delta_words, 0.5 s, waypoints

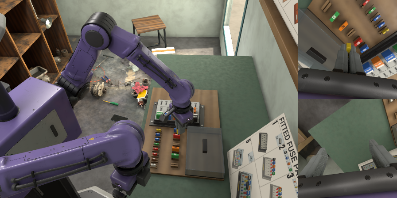R -80 612 299, 0 100 0, 48 0 88, 94. L 73 779 626, 0 100 0, -47 0 88, 8. Base. Camera 905, -5 69 72, 100 7 0

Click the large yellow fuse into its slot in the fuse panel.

R right 0 L right 39 down 1 away 125 tipaway 1 ccw 37 close 8 B500500500
